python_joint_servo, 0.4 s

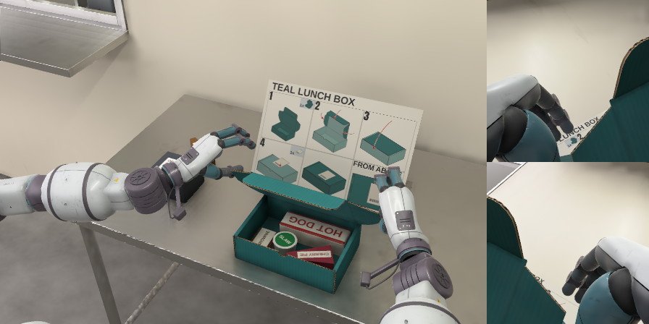R joints 6 90 24 96 43 23 45, 798 -567 199, 83 32 -46, 42 20 88, 50, tips 21 23 153, 30 93 155, 6 93 155. L joints 110 24 -78 107 -17 -45 85, 837 -214 200, 73 -50 -46, -37 28 -89, 50, tips 22 -22 154, 30 -93 155, 5 -93 155. Torso joints 273. Base. Camera -169 -669 1023, 73 33 -61, 38 -93 -5
right.servo_j([0.102, 1.567, 0.418, 1.673, 0.745, 0.402, 0.782])
right.gripper.move(0.050)
right.move_thumb(0.021, 0.023, 0.153)
right.move_index(0.030, 0.093, 0.155)
right.move_middle(0.006, 0.093, 0.155)
left.servo_j([1.920, 0.412, -1.358, 1.861, -0.302, -0.778, 1.484])
left.gripper.move(0.050)
left.move_thumb(0.022, -0.022, 0.154)
left.move_index(0.030, -0.093, 0.155)
left.move_middle(0.005, -0.093, 0.155)
torso.move(0.273)
base.move(0.000, 0.000, 0.000)

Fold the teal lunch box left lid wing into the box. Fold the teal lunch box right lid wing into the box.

right.servo_j([0.132, 1.465, 0.362, 1.712, 0.861, 0.556, 0.495])
left.servo_j([1.786, 0.419, -1.329, 1.906, -0.651, -0.760, 1.544])
left.move_thumb(0.022, -0.023, 0.154)
torso.move(0.272)
